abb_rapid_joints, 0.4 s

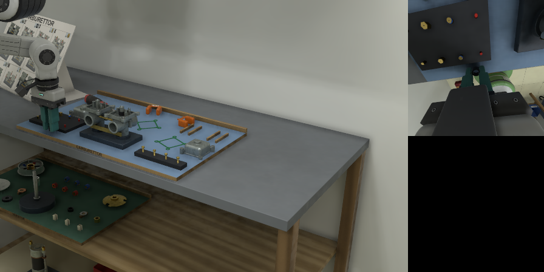R joints -100 74 120 124 -60 -76 -32, 549 157 36, 0 0 -100, 0 -100 0, 18. Torso joints 535. Base. Camera -581 -1080 705, 78 48 -39, 53 -85 2
MoveAbsJ [-100.2,74.2,119.5,124.3,-59.8,-76.2,-32.2], vmax, fine, tool0;
g_MoveTo 17.8;
Set_torso [534.5];
Set_base [0.0,0.0,0.0];

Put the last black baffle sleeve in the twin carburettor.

MoveAbsJ [-92.5,81.5,113.4,130.5,-67.8,-78.3,-22.1], vmax, fine, tool0;
g_MoveTo 13.8;
Set_base [0.0,-0.2,0.0];
